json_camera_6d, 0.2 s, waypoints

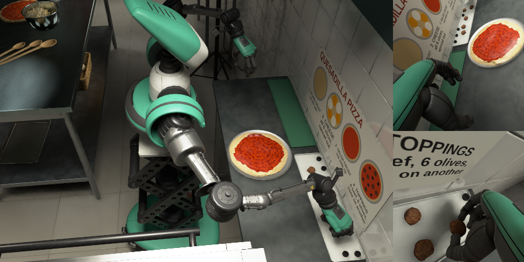R 477 338 1219, 2 66 75, 70 52 -48, 13, tips 17 24 107, 18 62 108, 6 43 69, -10 41 61, -21 40 56. L 197 -269 1513, 2 68 74, -66 -55 52, 62, tips 15 -8 124, 24 -85 125, 6 -86 125, -9 -40 66, -21 -39 59. Base. Camera 1162, -1 -68 -73
{"right": {"position": [0.477, 0.338, 1.219], "rotation": [0.712, -0.536, 0.454, 0.702, 0.524, -0.482], "gripper": 0.013, "thumb": [0.017, 0.024, 0.107], "index": [0.018, 0.062, 0.108], "middle": [0.006, 0.043, 0.069], "ring": [-0.010, 0.041, 0.061], "little": [-0.021, 0.040, 0.056]}, "left": {"position": [0.197, -0.269, 1.513], "rotation": [-0.755, 0.491, -0.434, -0.655, -0.550, 0.517], "gripper": 0.062, "thumb": [0.015, -0.008, 0.124], "index": [0.024, -0.085, 0.125], "middle": [0.006, -0.086, 0.125], "ring": [-0.009, -0.040, 0.066], "little": [-0.021, -0.039, 0.059]}, "base": [0.000, 0.000, 0.000]}

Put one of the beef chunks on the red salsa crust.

{"right": {"position": [0.447, 0.301, 1.248], "rotation": [0.699, -0.541, 0.467, 0.715, 0.519, -0.469], "gripper": 0.011, "thumb": [0.017, 0.025, 0.106], "index": [0.018, 0.059, 0.107], "middle": [0.006, 0.043, 0.069], "ring": [-0.010, 0.041, 0.062], "little": [-0.021, 0.040, 0.056]}, "left": {"position": [0.196, -0.270, 1.513], "rotation": [-0.755, 0.491, -0.434, -0.655, -0.550, 0.518], "gripper": 0.062, "thumb": [0.015, -0.008, 0.124], "index": [0.024, -0.086, 0.125], "middle": [0.006, -0.086, 0.125], "ring": [-0.010, -0.040, 0.065], "little": [-0.020, -0.039, 0.059]}, "base": [0.000, 0.000, 0.000]}
